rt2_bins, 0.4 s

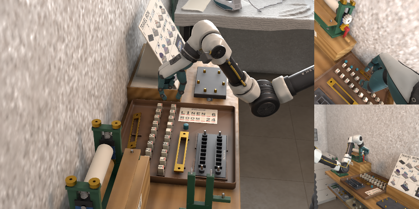R 563 -386 1126, 0 0 -100, 96 -29 0, 15, tips 15 25 125, 16 68 126, 6 43 74, -10 40 66, -22 39 59. Base. Camera 1086 721 1874, -33 -77 -54, -92 40 -1

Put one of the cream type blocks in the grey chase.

0 119 63 83 128 130 107 214 128 128 128 128 128 128 128 128 128 128 128 128 128 128 128 128 128 128
